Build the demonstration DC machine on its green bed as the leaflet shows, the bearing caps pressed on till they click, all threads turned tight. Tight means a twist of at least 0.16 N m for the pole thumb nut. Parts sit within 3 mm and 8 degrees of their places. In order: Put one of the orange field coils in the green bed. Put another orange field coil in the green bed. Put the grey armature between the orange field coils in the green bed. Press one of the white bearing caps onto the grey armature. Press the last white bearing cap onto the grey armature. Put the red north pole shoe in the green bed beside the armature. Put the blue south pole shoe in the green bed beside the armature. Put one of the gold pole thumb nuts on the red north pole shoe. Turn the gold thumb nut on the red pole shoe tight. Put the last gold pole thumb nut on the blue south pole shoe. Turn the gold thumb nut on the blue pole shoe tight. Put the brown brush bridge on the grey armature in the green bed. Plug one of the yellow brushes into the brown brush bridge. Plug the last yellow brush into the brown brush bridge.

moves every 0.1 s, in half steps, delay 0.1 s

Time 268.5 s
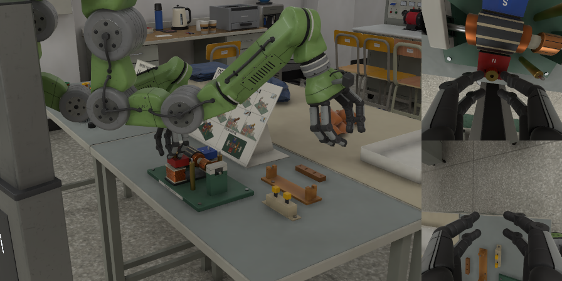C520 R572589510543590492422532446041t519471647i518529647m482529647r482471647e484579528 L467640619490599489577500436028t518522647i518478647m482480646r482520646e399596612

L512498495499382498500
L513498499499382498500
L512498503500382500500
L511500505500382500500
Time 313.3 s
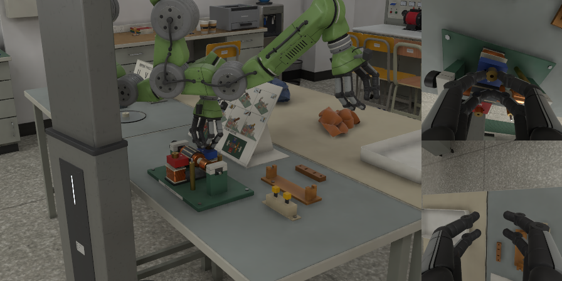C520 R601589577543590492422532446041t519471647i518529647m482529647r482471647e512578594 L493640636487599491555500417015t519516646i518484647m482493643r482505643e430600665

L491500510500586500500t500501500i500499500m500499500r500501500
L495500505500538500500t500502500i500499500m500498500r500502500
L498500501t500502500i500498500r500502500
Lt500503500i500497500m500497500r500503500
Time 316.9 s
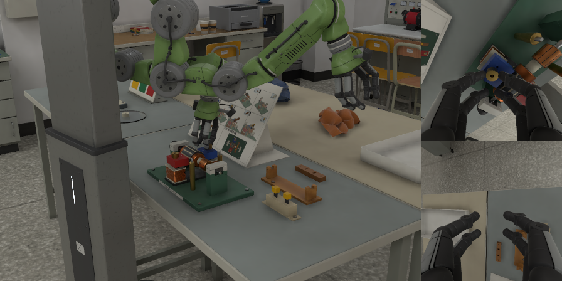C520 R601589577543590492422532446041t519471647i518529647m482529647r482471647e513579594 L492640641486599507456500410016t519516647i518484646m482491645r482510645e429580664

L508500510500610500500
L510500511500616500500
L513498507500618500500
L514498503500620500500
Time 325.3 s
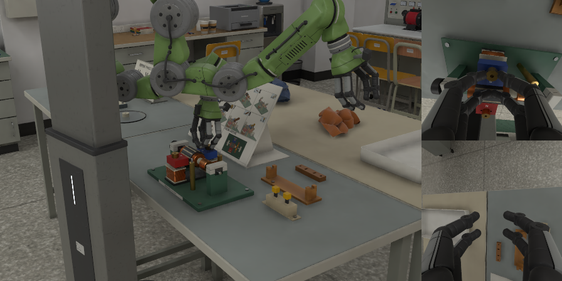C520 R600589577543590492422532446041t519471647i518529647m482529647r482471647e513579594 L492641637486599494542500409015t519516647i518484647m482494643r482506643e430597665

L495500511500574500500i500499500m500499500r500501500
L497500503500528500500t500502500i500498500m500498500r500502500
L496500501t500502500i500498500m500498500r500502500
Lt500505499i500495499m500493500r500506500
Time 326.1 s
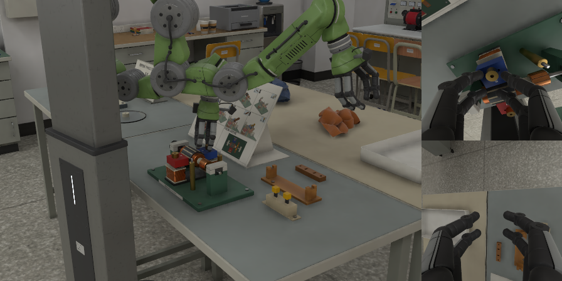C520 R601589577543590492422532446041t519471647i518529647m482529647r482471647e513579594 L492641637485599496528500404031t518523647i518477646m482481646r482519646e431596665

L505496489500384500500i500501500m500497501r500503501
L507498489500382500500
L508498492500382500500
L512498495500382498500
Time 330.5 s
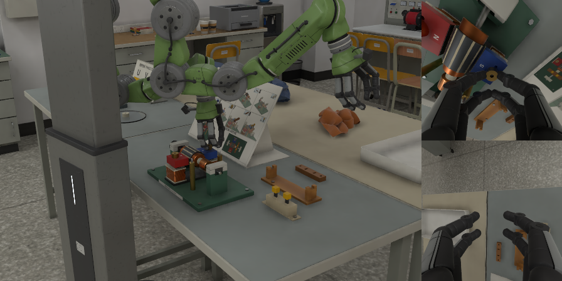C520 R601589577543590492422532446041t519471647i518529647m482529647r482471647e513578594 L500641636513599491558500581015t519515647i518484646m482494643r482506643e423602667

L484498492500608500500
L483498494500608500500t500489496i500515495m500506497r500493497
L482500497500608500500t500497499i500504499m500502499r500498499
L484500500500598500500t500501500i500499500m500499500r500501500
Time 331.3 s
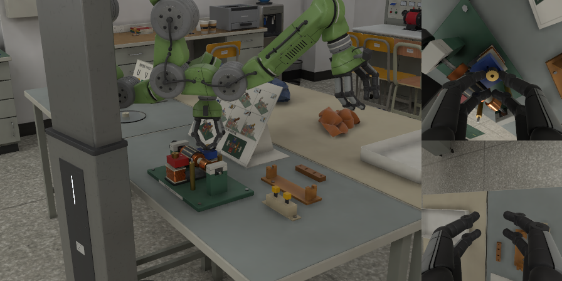C520 R601589577543590492422532446041t519471647i518529647m482529647r482471647e513578594 L496641634498599484599500487020t519519647i518482647m482492643r482508643e427603667

Lt500505499i500493500m500489502r500510502
L498498500t500503500i500493500m500490503r500510503
Lm500493502r500508502
Lt500499500i500501500m500496502
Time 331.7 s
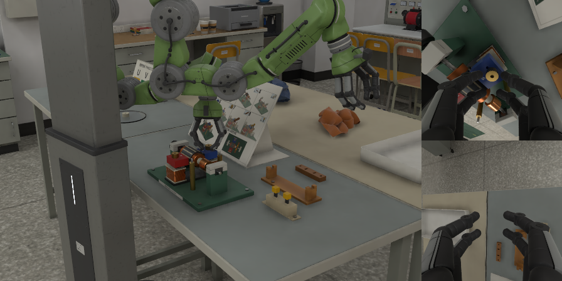C520 R601589577543590492422532446041t519471647i518529647m482529647r482471647e513578594 L496641634498599484599500487032t518523647i518475647m482481646r482519646e427604667

L498500500500488500500m500497501r500504501
L504498501502454500500
L508498502502422500500m500498500
L510498502500408498500
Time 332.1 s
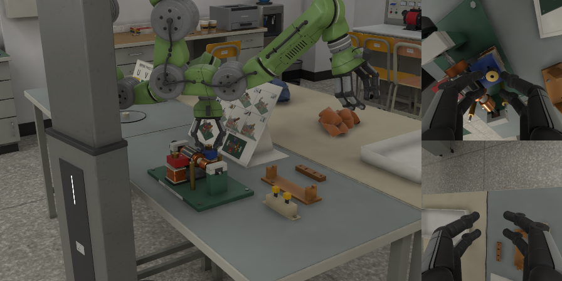C520 R601589577543590492422532446041t519471647i518529647m482529647r482471647e513578594 L497641634501599485599501510029t518522647i518477647m482479647r482522647e427604667

L507500504500406498500
L507498506500408500500
L507500506500420500500t500496500i500504500m500504500r500496500
L503498505500454498500t500495500i500505500m500505500r500495500
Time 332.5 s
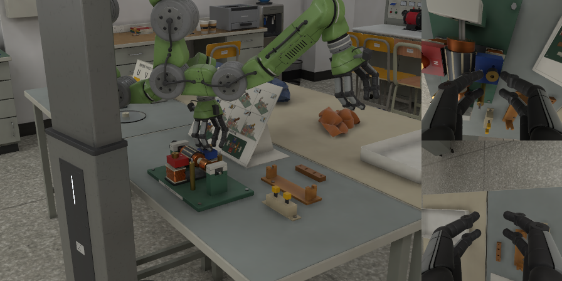C520 R600589577543590492422532446041t519471647i518529647m482529647r482471647e513578594 L499641636511599490570500572029t518522647i518477647m482478647r482522647e424603667

Lt500495500i500505500m500505500r500495500
Lt500495500i500505500m500505500r500495500
Lt500495500i500505500m500505500r500495500
Lt500499500i500501500m500505500r500495500
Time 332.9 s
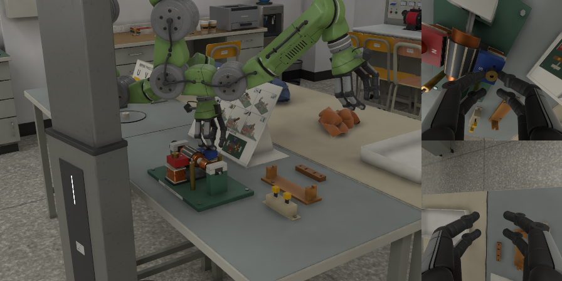C520 R601589577543590492422532446041t519471647i518529647m482529647r482471647e513578594 L500641636513599491560499580018t518516647i518483647m482484647r482516647e423603667

Lm500505500r500495500
Lt500491497i500512496m500509496r500491496
L498500500t500481492i500525489m500521489r500479489
Lt500473486i500536480m500531481r500469481
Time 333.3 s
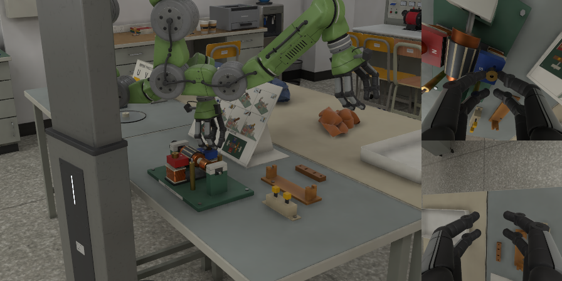C520 R601589577543590492422532446041t519471647i518529647m482529647r482471647e513578594 L500641636513599491560499580015t518515647i518484647m482494644r482506644e423603667

Lt500473486i500536479
Li500536479
hold
Li500536480m500524485r500476485
Lt500475487
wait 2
L495498497500518500500
L493498494500544500500
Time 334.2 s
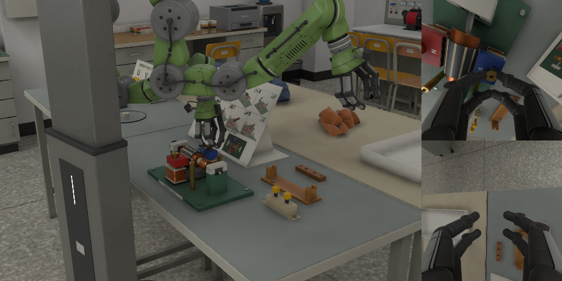C520 R601589577543590492422532446041t519471647i518529647m482529647r482471647e513578594 L500641636512599491564500577014t519514647i518485646m482495643r482505643e423603667

L491498494500556500500
L491498496500558500500
L491498496500558500500
L488498497500558500500
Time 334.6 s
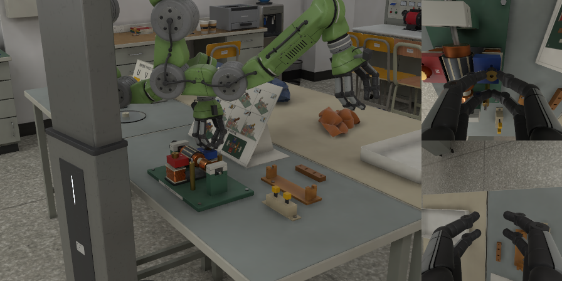C520 R601589577543590492422532446041t519471647i518529647m482529647r482471647e513578594 L498641635508599487588500548014t519514647i518484647m482495643r482505643e424603667

L488498497500558500500
L488500499500558500500
L490500499500546500500
L492498500500530500500
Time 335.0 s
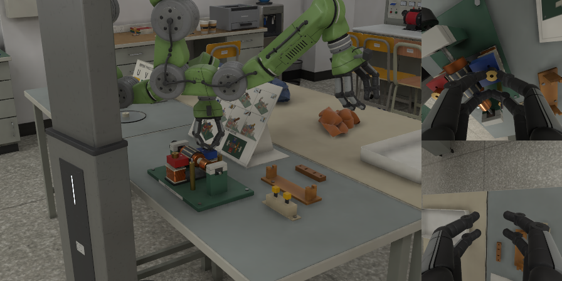C520 R601589577543590492422532446041t519471647i518529647m482529647r482471647e513578594 L497641634502599485600499507014t520514647i518484647m482495643r482505643e426603667

L498498500500498500500i501535480m500524486r500476486
hold
hold
hold
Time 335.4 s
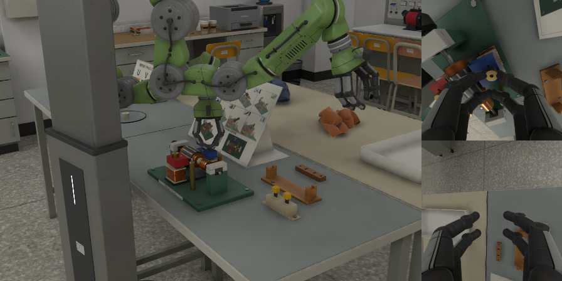C520 R600589577543590492422532446041t519471647i518529647m482529647r482471647e513578594 L497641634501599485600499505014t520514647i518484647m482495643r482505643e426603667

Li501535480
Li501535480
Li502535480
Lt499484493i501522490m500515492r500485492
L496496501t500497499i500504499m500503499r500497499
Lt500501500i500499500m500499500r500501500
Lt500501500i500499500m500499500r500501500
Lt500501500i500498500m500499500r500501500
Lt500502500i500498500m500498500r500502500
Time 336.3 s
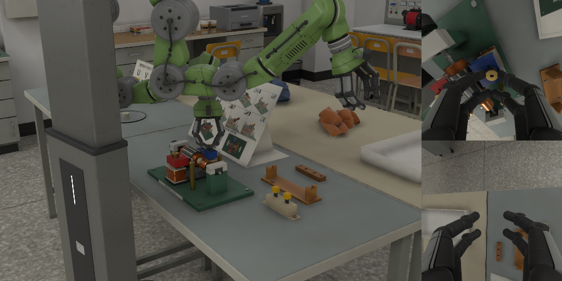C520 R601589577543590492422532446041t519471647i518529647m482529647r482471647e513578594 L497640634501599485600499505019t520517647i518482647m482493644r482507644e426603667

Lt499507499i500493499m500490501r500510501
Lt499507499i500495500m500488502r500512502
Lt499504499i500497499m500489502r500511502
Lt499500500m500493502r500507502
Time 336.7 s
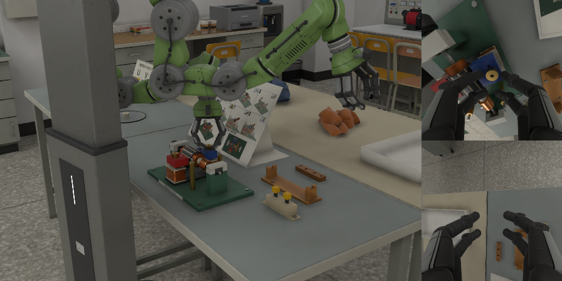C520 R601589577543590492422532446041t519471647i518529647m482529647r482471647e513578594 L496640634501599485600500505031t519524646i518477647m482482646r482518646e426603667

Lm500496501r500504501
L498500500500494500500
L502500500500478500500m500498500r500502500
L502502500500472500500t500496500i500503500m500505500r500495500
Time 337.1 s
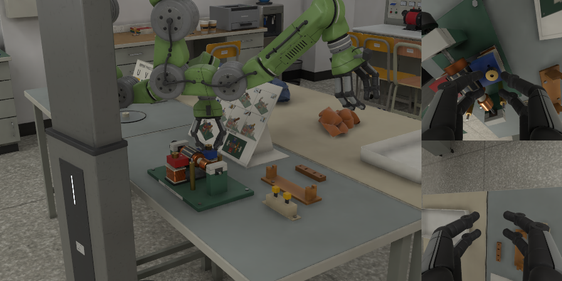C520 R601589577543590492422532446041t519471647i518529647m482529647r482471647e513578594 L497641634502599485599500512029t518523647i518477646m482478647r482521647e426603667

L500502502500482500500t500495500i500504500m500505500r500495500
Lt500495500
Lt500495500i500504500m500505500r500495500
Lt500495500i500504500m500505500r500495500
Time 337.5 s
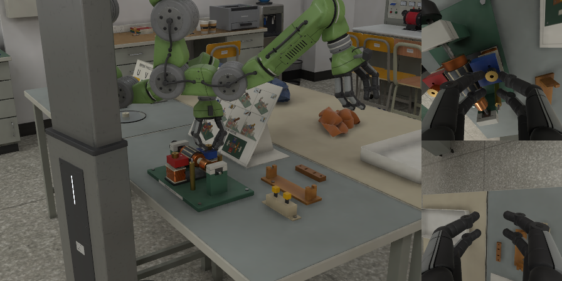C520 R601589577543590492422532446041t519471647i518529647m482529647r482471647e513578594 L497641634503599485598500520020t518517647i518481646m482484647r482516647e426603667

Lt500498500m500505500r500495500
Li500499500m500502500r500498500
Lt500491496i500511496m500511495r500489495
Lt500481492i500525489m500523488r500477488
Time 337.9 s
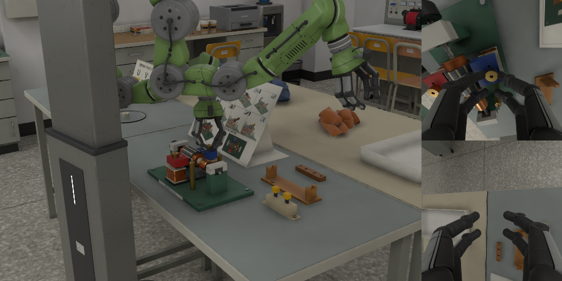C520 R601589577543590492422532446041t519471647i518529647m482529647r482471647e513578594 L497641634503599485598500520017t518516647i518482646m482489646r482511646e426603667

Lt500474486i500535480m500532479r500468479
Li500534481m500526483r500474483
Lt500474487i500534481m500526484r500474484
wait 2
L496498499500508500500
L492498498500530500500
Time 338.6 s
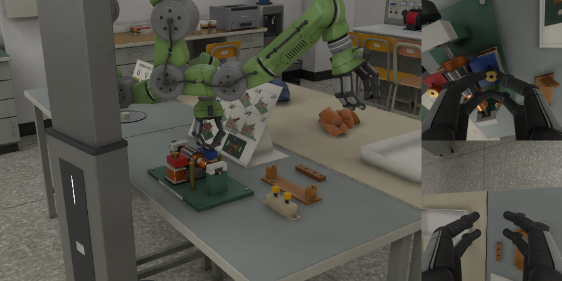C520 R601589577543590492422532446041t519471647i518529647m482529647r482471647e513578594 L497641634503599485598500519014t518514646i518484646m482495643r482505643e426603667

L490498499500548500500
L490498499500554500500
L489498501500556500500
L489498503500556500500
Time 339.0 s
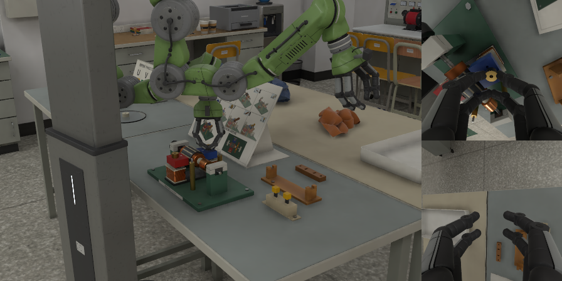C520 R601589577543590492422532446041t519471647i518529647m482529647r482471647e513578594 L496641634498599485599500485015t520514646i518483646m482495643r482505643e427603667

L490498499498548500500
Re502502500 L491498496498526500500e502488499
hold
L494498492500502500500
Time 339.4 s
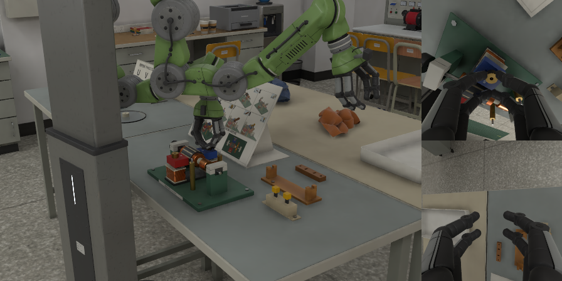C520 R601589577543590492422532446041t519471647i518529647m482529647r482471647e513578594 L495641636494599486591500459012t520513646i518485645m482495643r482505643e428602667

hold
hold
Lt499485493i501521490m500516491r500484491
L493496494t500497499i500504499m500503499r500497499
Lt500501500i500499500m500499500r500501500
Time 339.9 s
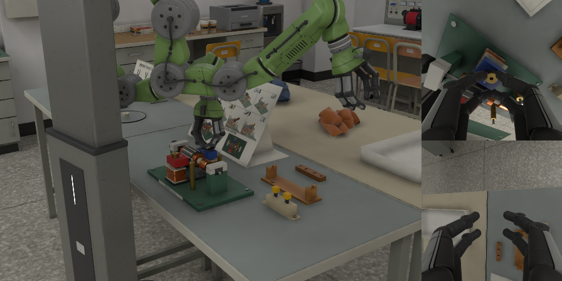C520 R601589577543590492422532446041t519471647i518529647m482529647r482471647e513578594 L495641636494599486591500459012t520513646i518485646m482495643r482505643e428601667

Lt499501500i500499500m500499500r500501500
Lt499501500i500498500m500499500r500501500
L497498497t499501500i500498500m500498500r500502500
Lt499506499i500493500m500490501r500510501
